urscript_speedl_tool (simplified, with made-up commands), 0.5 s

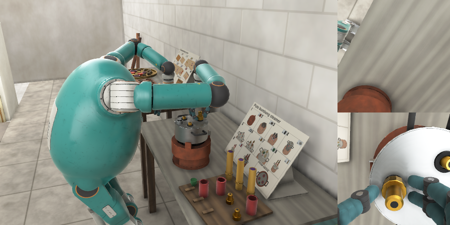R 142 535 1302, -1 100 -1, -90 -1 -43, 36, tips 0 -27 145, 12 26 147, -12 26 146. L -11 579 1503, 0 100 2, 67 -1 74, 126, tips 0 95 132, 12 -93 134, -12 -93 134. Base. Camera 769, -1 37 93, 100 2 0

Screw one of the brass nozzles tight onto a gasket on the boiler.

right: speedl(in_tool([-0.001, 0.000, 0.000, -0.02, 0.01, -1.75]), a=5)
right: rq_move(207)
right: set_thumb([0.000, 0.013, 0.000])
right: set_index([0.000, -0.015, 0.000])
right: set_middle([0.000, -0.015, 0.000])
left: speedl(in_tool([0.000, 0.000, 0.000, 0.00, 0.00, 0.00]), a=5)
left: rq_move(0)
left: set_thumb([0.000, 0.000, 0.000])
left: set_index([0.000, 0.000, 0.000])
left: set_middle([0.000, 0.000, 0.000])
set_base([0.000, 0.000, 0.000])
